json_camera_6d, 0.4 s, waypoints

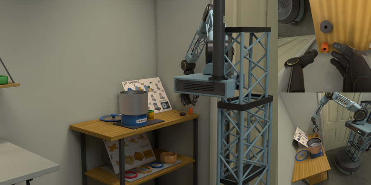R 379 73 2641, 8 99 15, -57 -8 82, 43, tips 0 -34 176, 30 33 178, 0 32 178, -30 32 178. Camera 569, -2 -99 -15
{"arm": {"position": [0.379, 0.073, 2.641], "rotation": [-0.816, 0.153, -0.557, -0.572, -0.078, 0.816], "gripper": 0.043, "thumb": [0.000, -0.034, 0.176], "index": [0.030, 0.033, 0.178], "middle": [0.000, 0.032, 0.178], "ring": [-0.030, 0.032, 0.178]}}

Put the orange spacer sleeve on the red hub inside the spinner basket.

{"arm": {"position": [0.380, 0.110, 2.647], "rotation": [-0.816, 0.156, -0.557, -0.572, -0.080, 0.816], "gripper": 0.043, "thumb": [0.000, -0.034, 0.176], "index": [0.030, 0.032, 0.178], "middle": [0.000, 0.033, 0.178], "ring": [-0.030, 0.032, 0.178]}}
